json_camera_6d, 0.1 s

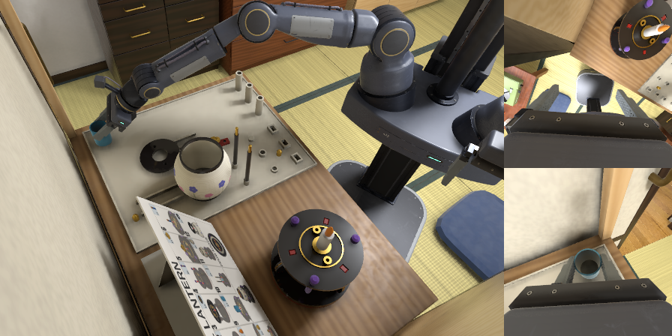R -435 -111 1025, -75 50 43, -21 -80 56, 46. L 408 48 642, -7 58 81, -83 -48 28, 110. Base. Camera 861, 7 -58 -81
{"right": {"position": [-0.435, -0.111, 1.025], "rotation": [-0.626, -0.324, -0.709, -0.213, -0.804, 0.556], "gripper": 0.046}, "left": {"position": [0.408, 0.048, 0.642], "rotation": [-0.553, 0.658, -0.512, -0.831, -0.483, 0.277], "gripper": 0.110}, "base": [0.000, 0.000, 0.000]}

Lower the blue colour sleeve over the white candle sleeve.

{"right": {"position": [-0.417, -0.118, 0.997], "rotation": [-0.612, -0.274, -0.742, -0.299, -0.788, 0.538], "gripper": 0.036}, "left": {"position": [0.409, 0.048, 0.642], "rotation": [-0.552, 0.657, -0.513, -0.831, -0.483, 0.276], "gripper": 0.110}, "base": [0.000, 0.000, 0.000]}
